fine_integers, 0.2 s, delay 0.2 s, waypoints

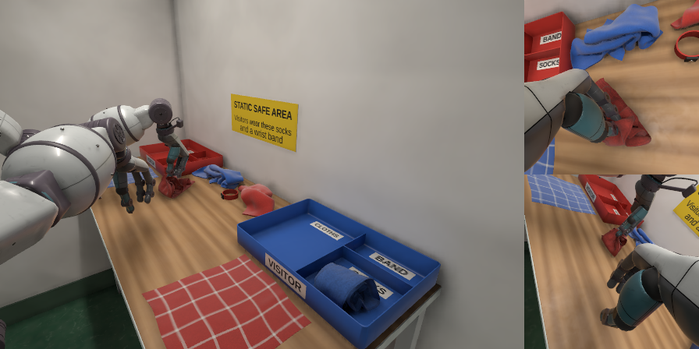R 511 -54 98, 0 0 -100, 70 71 1, 42, tips 21 26 153, 30 89 155, 6 89 155. L 688 167 67, -41 -24 -88, -76 -44 48, 0, tips 19 -48 154, 33 -65 155, 5 -66 155. Base. Camera 382 -884 477, 54 76 -36, 82 -57 1
51125,-5426,9769,11932,29057,85,4232,2089,2649,15332,2963,8905,15455,597,8937,15480,68832,16697,6669,23283,-13490,-3386,0,1909,-4818,15372,3279,-6515,15500,545,-6561,15485,0,0,0

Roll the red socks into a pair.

51115,-5436,9727,11933,29064,89,4250,2085,2639,15316,2960,8966,15453,596,8786,15385,70170,17627,5765,22723,-12504,-3789,0,2532,-8211,13914,2851,-4460,14521,639,-5527,14918,18,13,-2
